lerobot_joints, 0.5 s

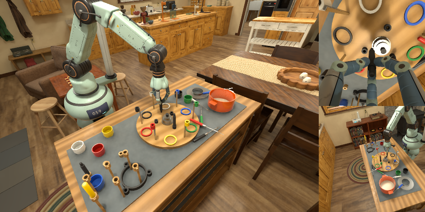R joints -28 27 93 -5 53 24, 460 239 170, 1 -1 -100, 99 11 0, 11, tips 0 -13 146, 11 7 146, -12 7 146. Torso joints 284. Base. Camera 973 -177 639, -62 49 -61, 65 75 -6
{"j1.pos": -27.5, "j2.pos": 27.4, "j3.pos": 93.4, "j4.pos": -4.9, "j5.pos": 52.7, "j6.pos": 23.8, "grip.pos": 7, "thumb_x.pos": 0.0, "thumb_y.pos": -13.0, "thumb_z.pos": 145.5, "index_x.pos": 11.0, "index_y.pos": 6.6, "index_z.pos": 145.7, "middle_x.pos": -12.1, "middle_y.pos": 6.8, "middle_z.pos": 145.7, "t1.pos": 284.4, "forward.pos": 0.0, "left.pos": 0.0, "turn_left.pos": 0.0}

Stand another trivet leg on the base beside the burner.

{"j1.pos": -33.5, "j2.pos": 35.7, "j3.pos": 84.1, "j4.pos": -5.7, "j5.pos": 54.1, "j6.pos": 28.7, "grip.pos": 0, "thumb_x.pos": 0.0, "thumb_y.pos": -2.2, "thumb_z.pos": 139.7, "index_x.pos": -3.4, "index_y.pos": -2.0, "index_z.pos": 136.1, "middle_x.pos": 2.9, "middle_y.pos": -1.7, "middle_z.pos": 136.8, "t1.pos": 284.4, "forward.pos": -0.1, "left.pos": 0.0, "turn_left.pos": 0.0}
